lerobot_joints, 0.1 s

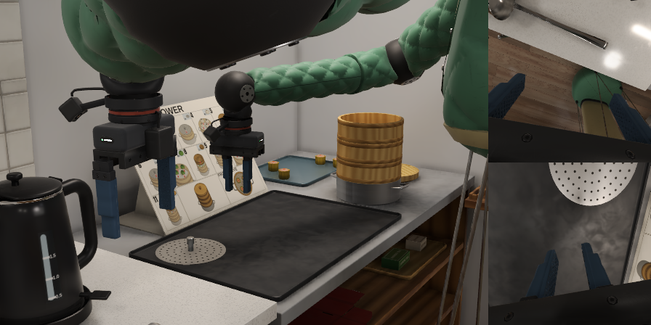R joints 51 46 -74 113 61 -89 -29, 643 -168 127, -1 0 -100, 100 6 -1, 32. L joints 40 83 -57 136 74 -82 53, 482 409 264, 0 0 -100, 0 -100 0, 110. Torso joints 946. Base. Camera 2 1055 529, 44 -86 -25, -89 -45 -1
{"right_j1.pos": 50.8, "right_j2.pos": 45.6, "right_j3.pos": -73.6, "right_j4.pos": 113.3, "right_j5.pos": 60.5, "right_j6.pos": -88.9, "right_j7.pos": -29.2, "right_grip.pos": 29, "left_j1.pos": 39.5, "left_j2.pos": 83.4, "left_j3.pos": -57.0, "left_j4.pos": 136.4, "left_j5.pos": 73.6, "left_j6.pos": -81.8, "left_j7.pos": 52.6, "left_grip.pos": 100, "t1.pos": 945.9, "forward.pos": 0.0, "left.pos": 0.0, "turn_left.pos": 0.0}

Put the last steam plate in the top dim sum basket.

{"right_j1.pos": 51.0, "right_j2.pos": 38.9, "right_j3.pos": -74.1, "right_j4.pos": 107.5, "right_j5.pos": 58.8, "right_j6.pos": -89.3, "right_j7.pos": -26.7, "right_grip.pos": 29, "left_j1.pos": 39.5, "left_j2.pos": 83.4, "left_j3.pos": -57.0, "left_j4.pos": 136.5, "left_j5.pos": 73.6, "left_j6.pos": -81.8, "left_j7.pos": 52.6, "left_grip.pos": 100, "t1.pos": 945.9, "forward.pos": 0.0, "left.pos": 0.0, "turn_left.pos": 0.0}
